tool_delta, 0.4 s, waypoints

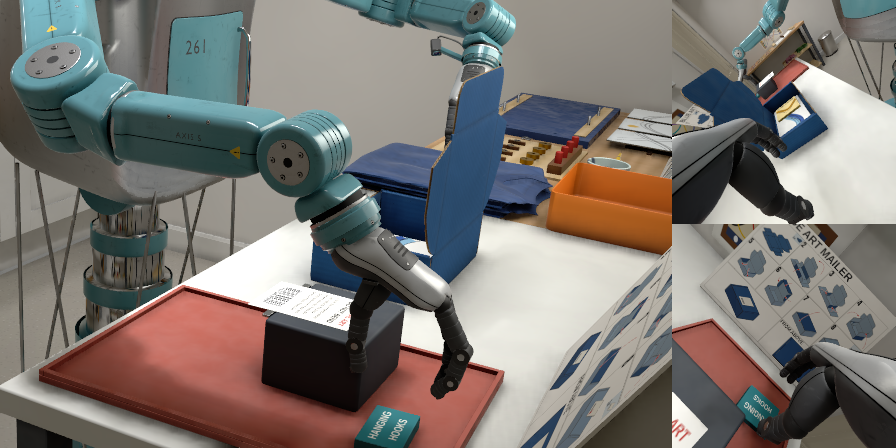R 96 399 770, 1 100 0, 94 -1 -33, 64, tips 15 7 124, 21 86 126, 4 87 125. L 230 349 1465, 0 100 0, 25 0 97, 75, tips 15 -2 124, 21 -91 125, 4 -92 125. Base. Camera 1281, 3 32 95, 100 -9 0

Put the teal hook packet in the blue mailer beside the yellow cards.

R498498562500500500501t500500500i500500500m500500500 L500500500500500500499t500500500i500500500m500500500 B500500500
